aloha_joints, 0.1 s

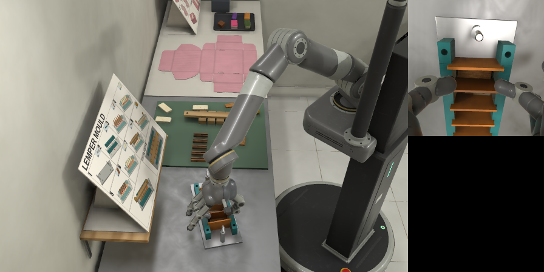R joints -67 50 24 83 -41 60 27, 146 635 67, 2 1 -100, 57 82 2, 52, tips 0 -39 163, 30 100 175, 0 36 165, -30 94 176. Torso joints 709. Base. Camera -472 1307 1269, 52 -52 -68, -72 -70 -2
[-1.163, 0.870, 0.424, 1.451, -0.715, 1.049, 0.478, 0.34, 0.000, -0.039, 0.163, 0.030, 0.100, 0.175, 0.000, 0.036, 0.165, -0.030, 0.094, 0.176, 0.709, 0.000, 0.000, 0.000]

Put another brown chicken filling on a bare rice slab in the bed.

[-1.159, 0.852, 0.428, 1.455, -0.712, 1.065, 0.467, 0.35, 0.000, -0.040, 0.163, 0.030, 0.117, 0.163, 0.000, 0.037, 0.165, -0.030, 0.115, 0.165, 0.709, 0.000, 0.000, 0.000]
